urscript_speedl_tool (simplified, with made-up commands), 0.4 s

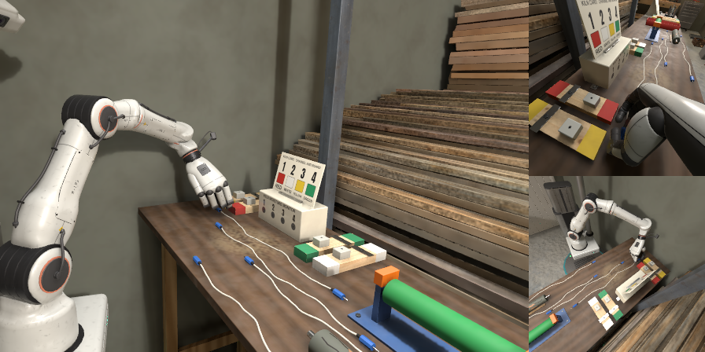R -127 422 1265, 25 89 38, 58 18 -80, 3, tips 25 49 155, 26 84 156, 8 62 105, -14 57 94, -31 55 84. Base. Camera 443, 1 24 97, 100 -5 0

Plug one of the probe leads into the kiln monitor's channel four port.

speedl(in_tool([-0.001, 0.010, 0.016, 0.00, 0.00, 0.00]), a=5)
rq_move(250)
set_thumb([0.000, 0.000, 0.000])
set_index([0.000, 0.000, 0.000])
set_middle([0.000, 0.000, 0.000])
set_ring([0.000, 0.000, 0.000])
set_little([0.000, 0.000, 0.000])
set_base([0.000, 0.000, 0.000])
